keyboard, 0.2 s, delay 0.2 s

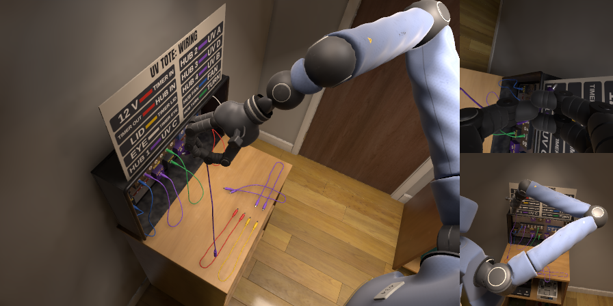R -43 574 439, -69 72 -6, -70 -63 33, 0, tips 0 -9 159, 15 2 159, -15 5 160. Base. Camera 1132, 5 79 61, 100 -7 0

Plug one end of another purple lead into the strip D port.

> s1
